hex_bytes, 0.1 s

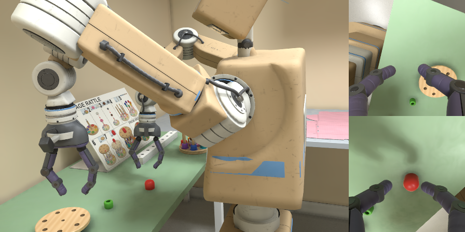R -124 421 1022, -8 98 -17, 100 8 0, 42, tips 0 -30 146, 0 29 146. L -234 294 610, 0 100 0, -100 0 5, 32, tips 0 25 146, 0 -24 146. Base. Camera 495, -2 24 97, 100 7 0

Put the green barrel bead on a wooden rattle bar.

8087FE802800800800AB18008008008008008007F88037FF800800800BE88008008008008008007DA87C803
